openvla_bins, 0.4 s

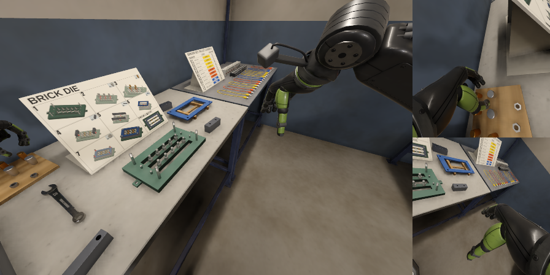R 184 -51 405, 0 79 62, 0 -62 79, 96, tips 15 -12 123, 21 106 124, 4 106 125, -13 107 122, -28 104 102. L -657 35 501, 1 78 62, 3 62 -78, 38, tips 15 -20 125, 24 -74 125, 6 -74 125, -10 -40 66, -21 -39 59. Base. Camera 441, 0 -78 -62

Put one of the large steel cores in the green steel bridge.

128 128 128 128 128 128 255 128 128 128 128 128 128 128 128 128 128 128 128 128 128 128 124 145 144 128 128 128 102 128 128 128 128 128 128 128 128 128 128 128 128 128 128 128 128 128 128
